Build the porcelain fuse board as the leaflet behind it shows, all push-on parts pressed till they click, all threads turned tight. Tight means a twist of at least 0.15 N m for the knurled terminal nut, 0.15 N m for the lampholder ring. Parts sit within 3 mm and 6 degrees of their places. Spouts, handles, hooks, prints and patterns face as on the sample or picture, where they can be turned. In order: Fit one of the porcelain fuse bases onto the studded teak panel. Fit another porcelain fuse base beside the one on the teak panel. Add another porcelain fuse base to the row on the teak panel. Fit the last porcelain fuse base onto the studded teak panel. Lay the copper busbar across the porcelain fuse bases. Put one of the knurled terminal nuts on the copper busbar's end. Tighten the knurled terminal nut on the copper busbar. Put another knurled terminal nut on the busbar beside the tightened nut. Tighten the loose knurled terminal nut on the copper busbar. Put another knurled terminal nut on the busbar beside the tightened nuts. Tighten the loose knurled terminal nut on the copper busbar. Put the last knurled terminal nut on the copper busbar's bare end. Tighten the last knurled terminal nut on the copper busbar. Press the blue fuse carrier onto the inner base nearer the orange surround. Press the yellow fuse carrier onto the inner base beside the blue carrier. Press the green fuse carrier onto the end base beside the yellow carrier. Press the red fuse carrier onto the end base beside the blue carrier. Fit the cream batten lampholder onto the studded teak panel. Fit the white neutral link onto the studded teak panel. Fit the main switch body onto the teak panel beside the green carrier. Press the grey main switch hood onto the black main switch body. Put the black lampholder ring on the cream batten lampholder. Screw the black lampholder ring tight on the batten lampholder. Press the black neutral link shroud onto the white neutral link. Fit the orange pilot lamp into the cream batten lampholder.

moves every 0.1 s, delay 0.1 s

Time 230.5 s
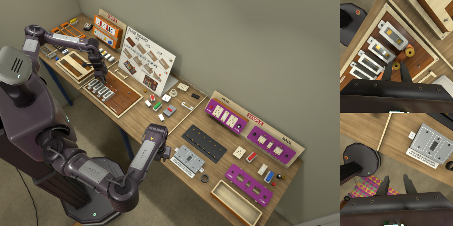C558 R488786361500600500598500481037e462694296 L391804507500600500530500596020e323706503

L499499499500555500500
L499499499500555500500
L499499499500555500500
L499499500500555500500e504496501
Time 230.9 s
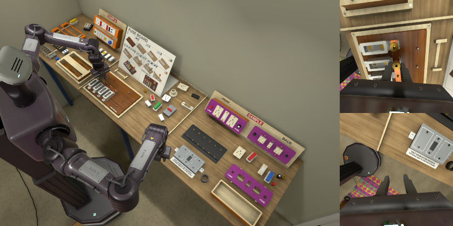C558 R488786362500600500598500481037e462694296 L391804507500600500590500543020e323705503

L499499500500555500500
L499499500500555500500
L500499500500554500500e504496501
L500499500500554500500
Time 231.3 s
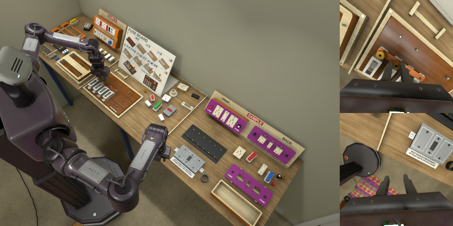C558 R488786361500600500598500481037e462694296 L390804507500600500593500462020e324703503

L500499500500555500500
L500499500500555500500
L500499499500555499500e504495502
L500499499500555499500
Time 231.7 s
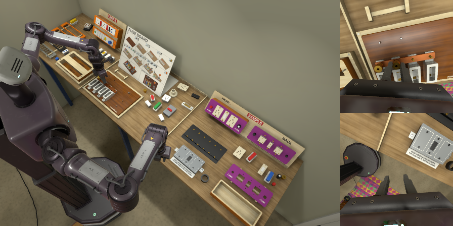C558 R488786361500600500598500481037e462694296 L390804507499600500535500406020e325702503

L500499499500555500500
L500499499500555500500
L500499499500555499500e503495500
L500499499500555499500
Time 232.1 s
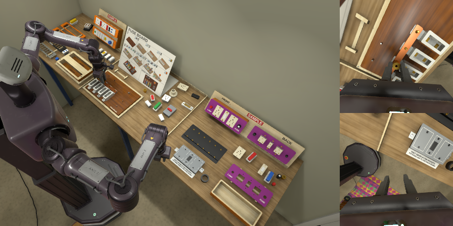C558 R488786362500600500598500481037e462694296 L391804507500600500454500411020e325700503

L499499500500555500500
L499499500500551500500
L499499500500488500500
hold
